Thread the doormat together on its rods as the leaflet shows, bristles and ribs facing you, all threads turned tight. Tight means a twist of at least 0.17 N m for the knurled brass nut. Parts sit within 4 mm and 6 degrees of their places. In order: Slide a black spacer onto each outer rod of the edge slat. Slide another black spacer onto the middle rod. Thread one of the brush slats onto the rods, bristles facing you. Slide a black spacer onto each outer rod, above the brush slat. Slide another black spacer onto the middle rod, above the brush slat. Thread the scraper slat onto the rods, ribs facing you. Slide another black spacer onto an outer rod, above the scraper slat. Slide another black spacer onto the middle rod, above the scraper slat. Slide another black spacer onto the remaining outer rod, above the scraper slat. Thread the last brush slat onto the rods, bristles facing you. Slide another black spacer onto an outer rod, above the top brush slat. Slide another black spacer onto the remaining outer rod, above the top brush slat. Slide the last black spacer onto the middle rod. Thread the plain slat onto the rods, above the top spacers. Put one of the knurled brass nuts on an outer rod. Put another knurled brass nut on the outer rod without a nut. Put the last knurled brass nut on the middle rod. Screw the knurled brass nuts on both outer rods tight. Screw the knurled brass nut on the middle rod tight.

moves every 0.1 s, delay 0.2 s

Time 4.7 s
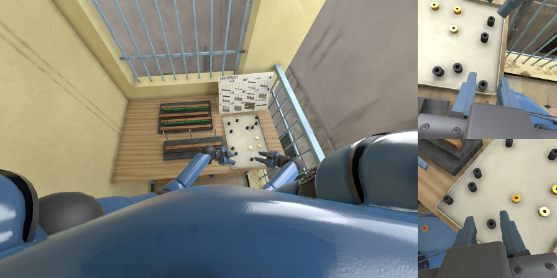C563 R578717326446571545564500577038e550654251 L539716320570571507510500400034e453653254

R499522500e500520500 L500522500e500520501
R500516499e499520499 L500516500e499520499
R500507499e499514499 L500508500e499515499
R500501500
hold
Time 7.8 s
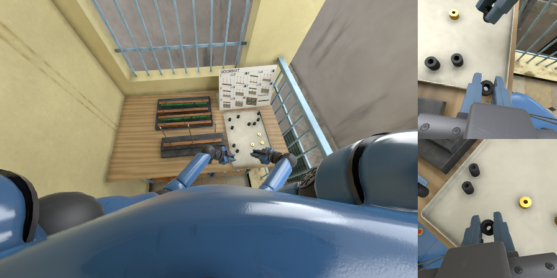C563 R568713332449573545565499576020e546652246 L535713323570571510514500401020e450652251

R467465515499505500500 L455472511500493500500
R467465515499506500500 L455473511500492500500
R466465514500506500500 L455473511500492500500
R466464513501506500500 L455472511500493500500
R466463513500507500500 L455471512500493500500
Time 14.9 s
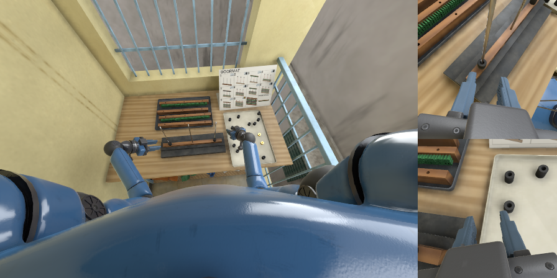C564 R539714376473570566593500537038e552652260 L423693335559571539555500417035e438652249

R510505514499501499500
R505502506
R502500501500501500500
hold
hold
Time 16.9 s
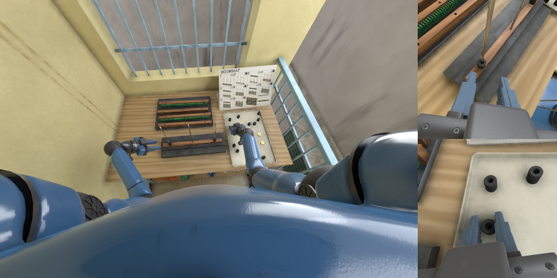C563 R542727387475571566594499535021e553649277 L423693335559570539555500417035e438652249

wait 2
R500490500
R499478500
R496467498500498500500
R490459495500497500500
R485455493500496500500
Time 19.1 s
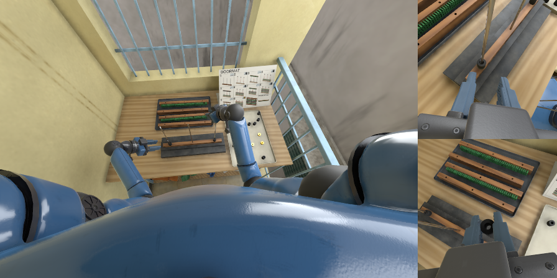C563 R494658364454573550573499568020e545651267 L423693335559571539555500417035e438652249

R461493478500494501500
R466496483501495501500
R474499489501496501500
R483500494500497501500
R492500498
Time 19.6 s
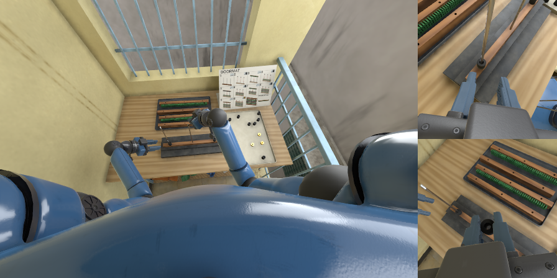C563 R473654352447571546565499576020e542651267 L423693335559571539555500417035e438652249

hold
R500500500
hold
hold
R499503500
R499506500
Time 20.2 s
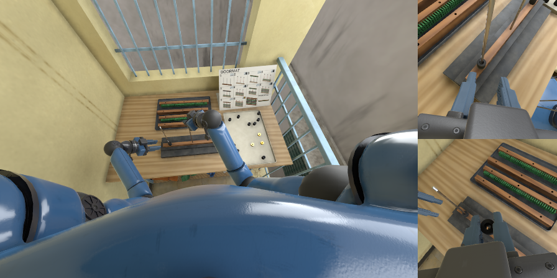C563 R469654352445571545563500577020e541651267 L423693335559570539555500417035e438652249

R500507499
R500506499
R500506500
R500506500500500499500
hold
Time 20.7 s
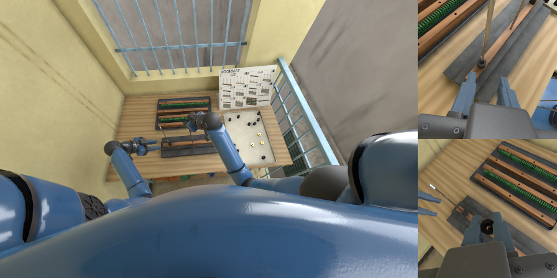C563 R469657352445571545563500577020e542651266 L423693335559570539555500417035e438652249

hold
hold
R500507500
R500515500
R500523500
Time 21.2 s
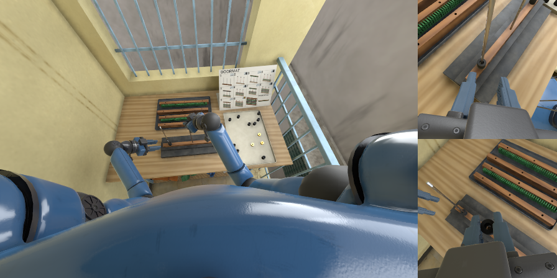C563 R469660352446571545563500577020e542651266 L423693335559570539555500417035e438652249

R500529500
R501533499
R501533499
R500533500
R500533500
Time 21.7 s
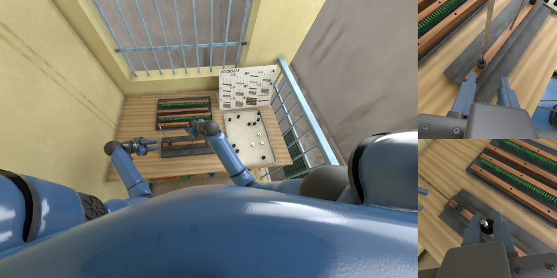C563 R469675352446571545563500577020e545652261 L423693335559571539555500417035e438652249

R500533500
R500533499
R500533499
R501534500
R501534500
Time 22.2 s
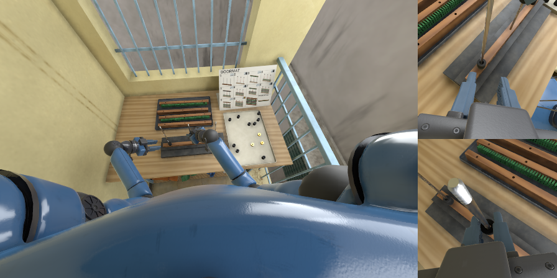C563 R469694351446571545563500577020e546652259 L423693335559571539555500417035e438652249

R500532500
R500528500
R500523500
R500516500
R500510499500500500515
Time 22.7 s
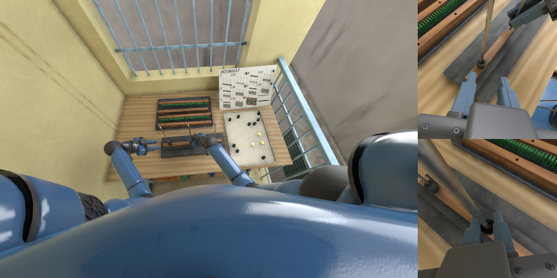C563 R469711352446571545563500577020e545652261 L423693335559571539555500417035e438652249

R500505499
hold
hold
hold
hold
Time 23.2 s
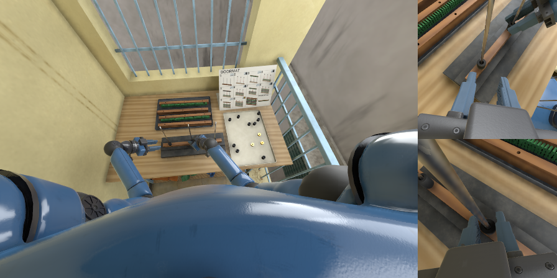C563 R469714351446571545563500577035e545652261 L423693335559570539555500417035e438652249

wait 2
R506492496
R511484492500499500500
R511473490499498500500
R508462492499497499520
R502454498498495497500
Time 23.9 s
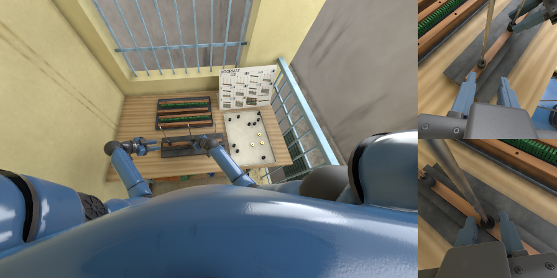C564 R472710350446571544563500578035e547652258 L423693335559570539555500417035e438652249

R495451505497493497500
R490451508497493496500
R487452509497493495500
R484452510497493495500
R483454511497493496500
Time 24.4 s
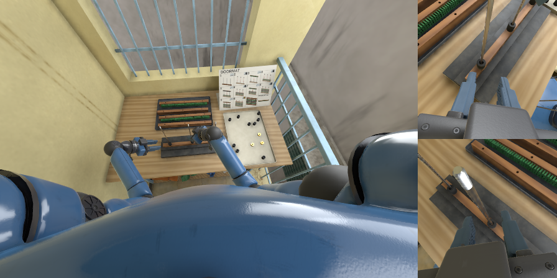C563 R471684350446576535554500584055e544652264 L423693335559570539555500417035e438652249

R485460512497494496500
R487467512498496496500
R491476510499497497500
R495484507499498498500
R498492504
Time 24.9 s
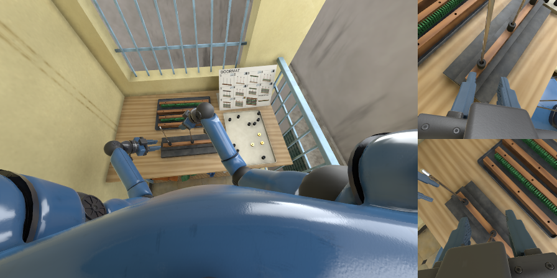C563 R463662356449582526545500589055e533646280 L423693335559571539555500417035e438652249

hold
hold
hold
B504504500
B510511500
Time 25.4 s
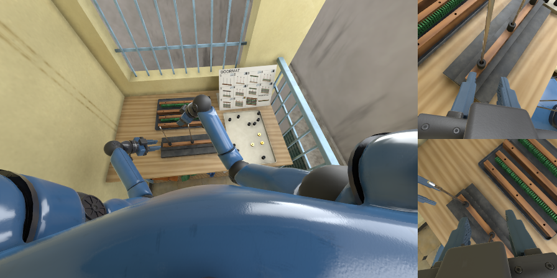C563 R462659357449582525544500590055e531645282 L423693335559570539555500417035e438652249

B517519501
B523525501
B529530501
B532534501
B533536501
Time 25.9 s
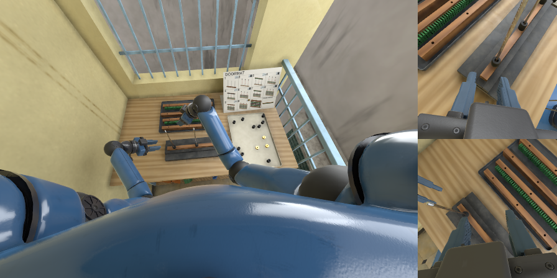C563 R462659358449582525544500590055e531645283 L423693335559571539555501417035e438652250

B533535501
B532533501
B529531500
B524526500
B519520501
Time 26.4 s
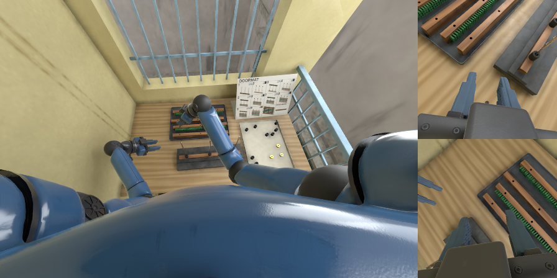C564 R462659357449583525544500590055e532645282 L423693335559570539555500417035e438652249

B513513501
B506506500
hold
hold
hold
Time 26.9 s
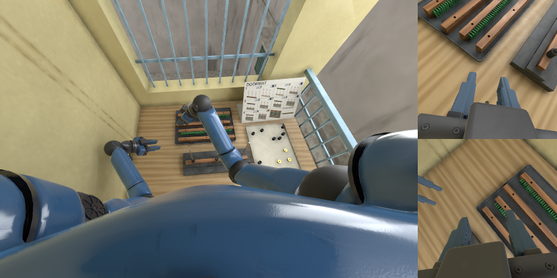C564 R462659357449583525544500590055e532645282 L423693335559570539555500416035e439652249

hold
hold
hold
hold
hold
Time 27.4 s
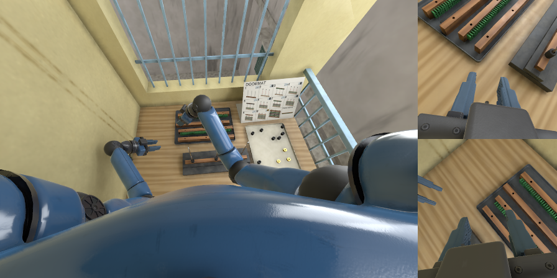C564 R462659357449583525544500590055e532645282 L423693335559570539555500417035e438652249

R507507502499498499500
R513516505498495497500
R520525509498493495500
R525532513498491494500
R529537514498489493500
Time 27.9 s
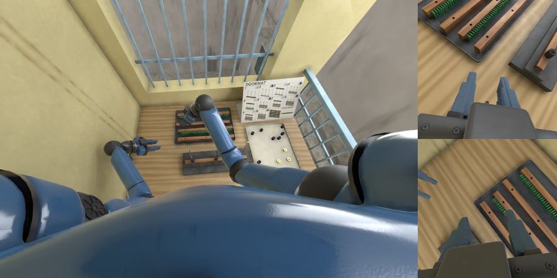C563 R467666360451585520538500593055e533645284 L423693335559570539555500417035e438652249

R531538514498489492500
R531538514498489492500
R531538515498489492500
R532539515499489491500
R532538515499489491500
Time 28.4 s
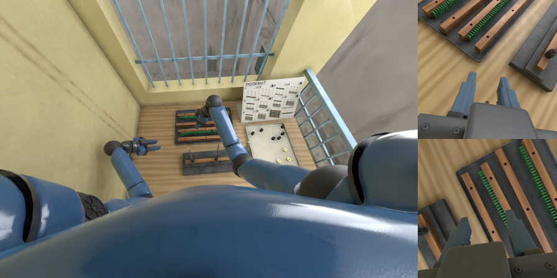C563 R484687368461592507517500598055e536643290 L423693335559571539555500417035e438652249

R532538515499489491500
R531537515500490492500
R528533513501491493500
R524527511501492493500
R517519508501494495500
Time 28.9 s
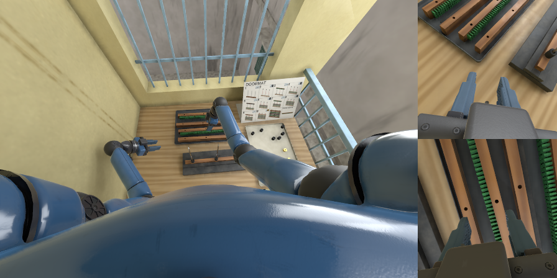C564 R501708376475597499497500600055e537637301 L423693335559571539555500417035e438652249

R511512506501496497500
R505506503
R502501501500500499500
R500499500
hold
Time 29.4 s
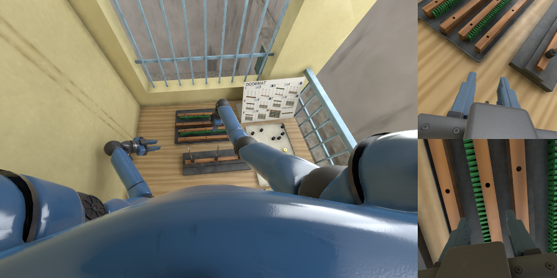C563 R506714379480598498490500600055e537634306 L423693335559571539555500417035e438652249

hold
hold
R500509500
R500518500
R500520500
R500519500
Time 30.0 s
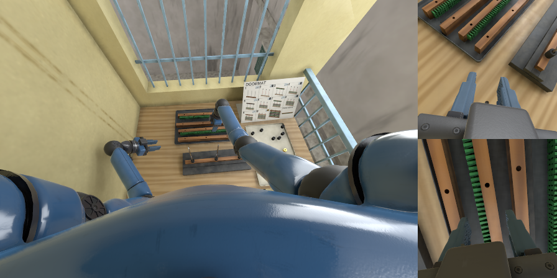C563 R506717379480598498491500600055e537632308 L423693335559570539555500417035e438652249

R500515500
R500510500
hold
hold
hold
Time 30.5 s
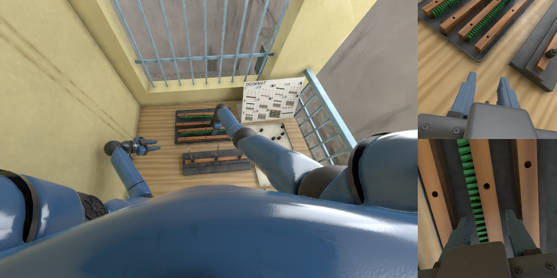C563 R506725379480598498491500600055e535627313 L423693335559571539555500417035e438652249

R500500499500500500460
R500500500500500500460
R500500500500500500460
R500500500500500500460
R500500499500500500462
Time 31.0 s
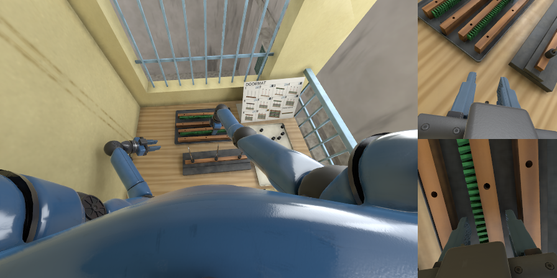C563 R506725379480598498491500600046e535627313 L423693335559570539555500417035e438652249

hold
hold
R500500500
hold
hold
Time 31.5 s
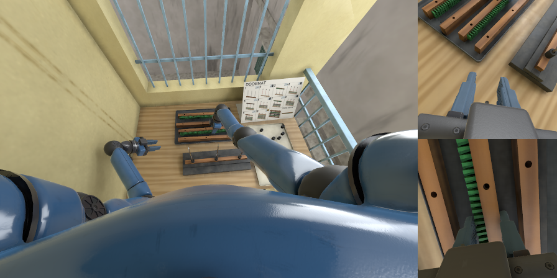C563 R506725379480598498491500600037e535627313 L423693335559570539555500417035e438652249

hold
hold
R500490500
R498479499
R491467498
R484459497
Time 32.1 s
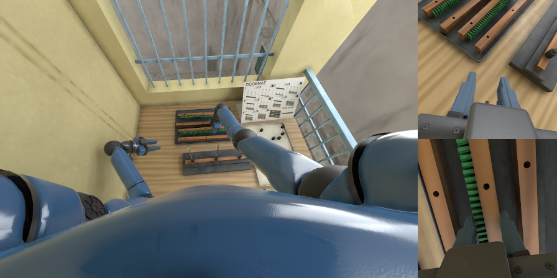C564 R506721378481598498491500600037e536631308 L423693335559571539555500417035e438652249

R478456496
R474456495
R472457495
R471457495
R470456495
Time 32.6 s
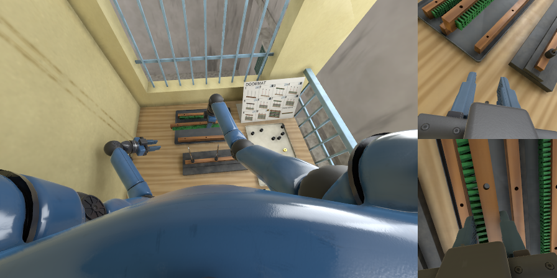C563 R494698376481598498491500600037e533635302 L423693335559570539555500417035e438652249

R470457495
R470457494
R470458494
R469459494
R469458495
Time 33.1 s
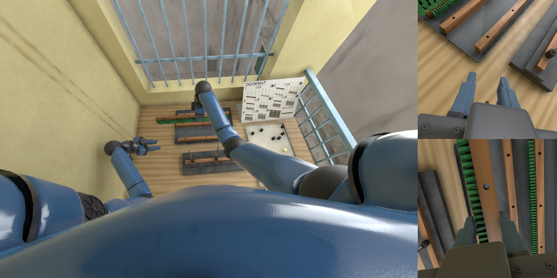C563 R478675373481598498491500600037e525632304 L423693335559570539555500417035e438652249

R469458495
R470459494
R473464494
R478470495
R484478497
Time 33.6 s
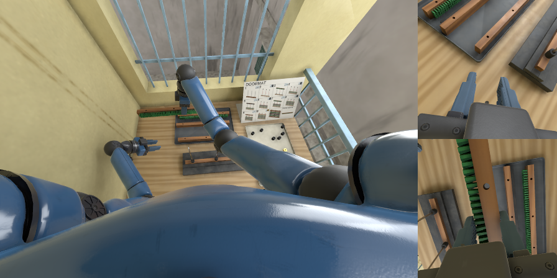C564 R461653370481598498491500600037e514623308 L423693335559570539555500417035e438652249

R489484498
R495491499
hold
hold
hold
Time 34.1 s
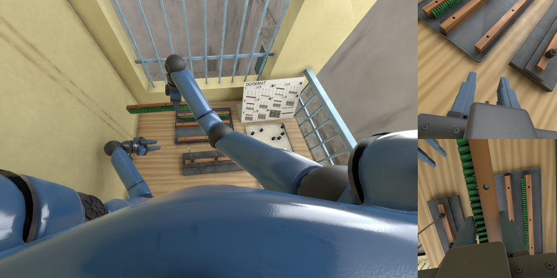C564 R456646369481598498491500600037e510619310 L423693335559571539555500417035e438652249

B497497500
B492491500
B486484500
B481478500
B476472500
B471467500
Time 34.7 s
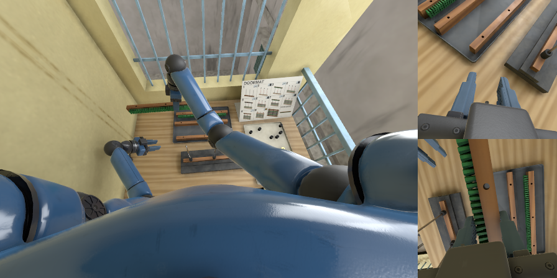C564 R457647369481598498491501600037e512619309 L423694334559570539555500416035e439652248

B467464500
B465461500
B464459500
B463458500
B463458500
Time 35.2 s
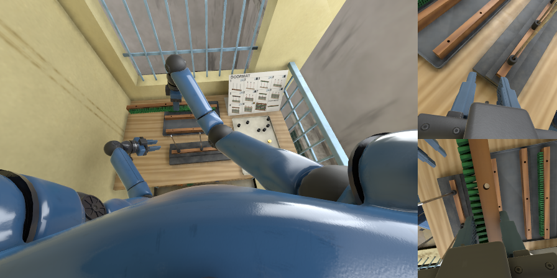C564 R456646369481598498491500600037e511619310 L423693335559570539555500417035e438652249

B463458500
B465460500
B467464500
B471467500
B475472500
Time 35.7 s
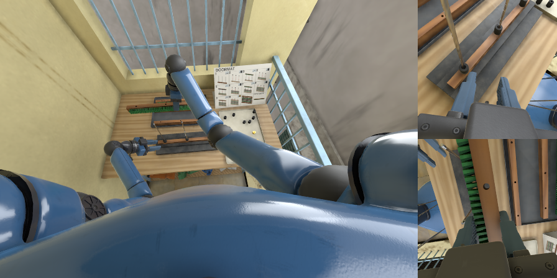C563 R456646369480598498491500600037e510619310 L422693335559571539555501417035e437652249

B480477501
B485483500
B491490500
B496496500
hold
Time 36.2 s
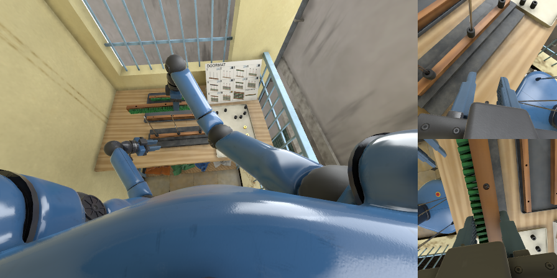C563 R456646369480598498491500600037e509619311 L422693335559571539555501417035e437652250

hold
hold
hold
hold
hold
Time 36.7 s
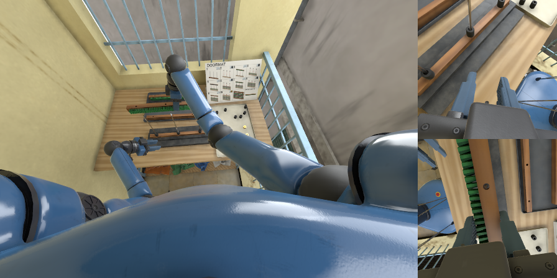C564 R456647369481598498491500600037e511619310 L423693335559570539555500417035e438652249

hold
R499500500
hold
hold
R503503497
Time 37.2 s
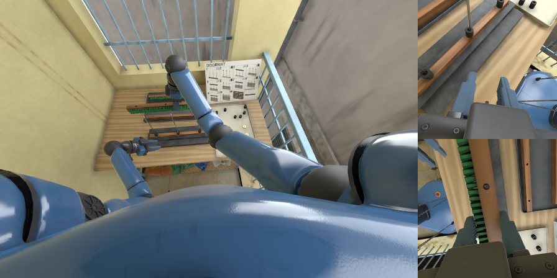C564 R456647369481598498491500600037e511619310 L423693335559570539555500417035e438652249

R505508494
R505511494
R504511495
R503510496
R502507498
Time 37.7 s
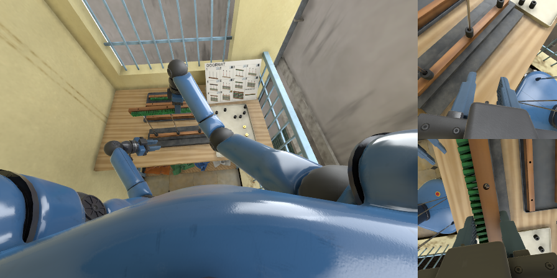C563 R458651367481598498491500600037e512623307 L423693335559571539555500417035e438652249

R501504499
hold
R500502499
R500504499
R500506499
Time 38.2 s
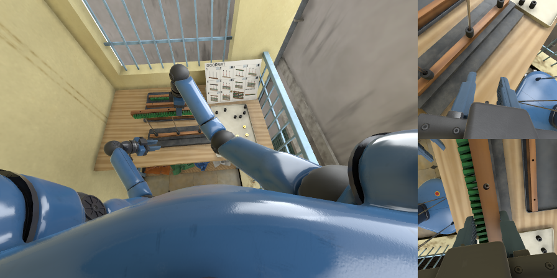C563 R458654366481598498491500600037e513624306 L423693335559570539555500417035e438652249

R500506500
hold
R501500500
hold
hold
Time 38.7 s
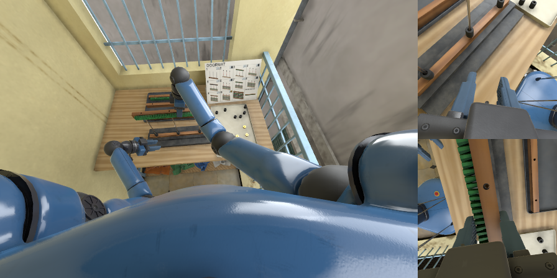C564 R459657366481598498491500600037e514625306 L423693335559570539555500417035e438652249

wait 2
R500505500
R500513500
R500521499
R500525499
R500528500
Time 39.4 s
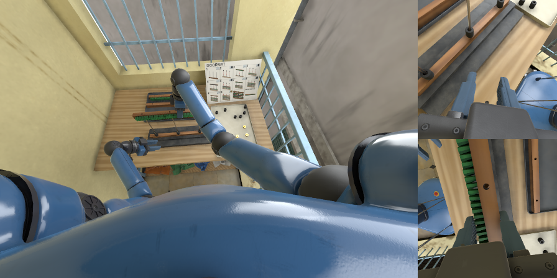C563 R459661367481598498491500600037e514626305 L423693335559570539555500417035e438652249

R500528500
R500529500
R500529500
R500529499
R501529499
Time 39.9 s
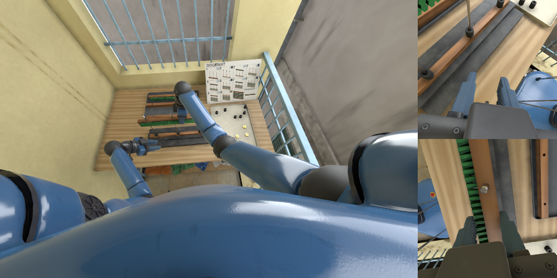C563 R458677366481598498491501600037e516628303 L423693335559571539555500417035e438652249

R501529500
R500528500
R500528500
R500528500
R500524500
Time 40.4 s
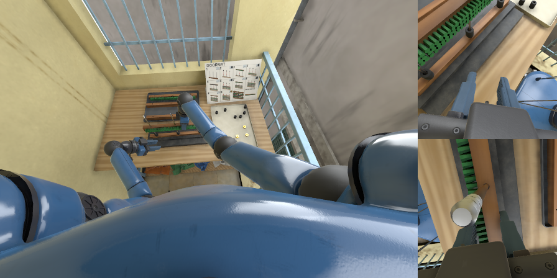C563 R459694366481598498491501600037e516628303 L423693335559571539555500417035e438652249

R500519499
R500514500
R500509500
hold
hold
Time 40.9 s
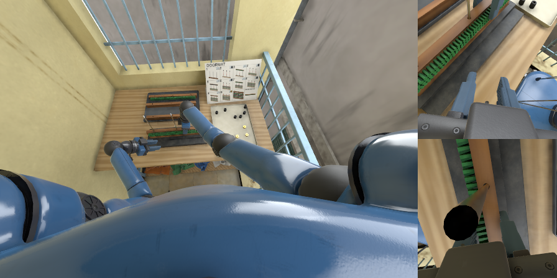C564 R459706366481598498491500600037e514626305 L423693335559571539555500417035e438652249

hold
R500500499500500500515
hold
hold
hold
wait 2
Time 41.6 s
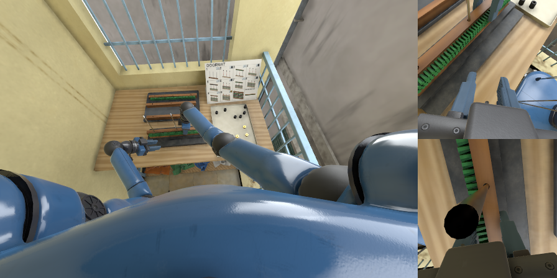C563 R458707366480598498491500600049e514626305 L423693335559570539555500417035e438652249

hold
hold
R500491500
R501481499
R504475494500501500500
R508475485500503501486
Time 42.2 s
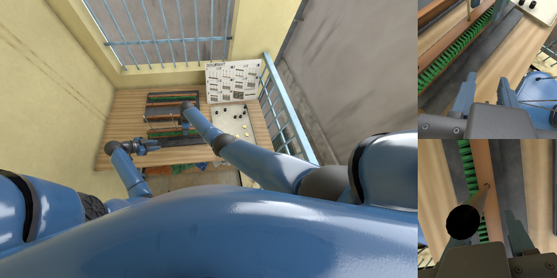C564 R459703366480598498491500600052e515628303 L423693335559570539555500417035e438652249

R516485473500505502500
R523496465500507503500
R527501463499508504500
R529500464499508505500
R531499465500507506500
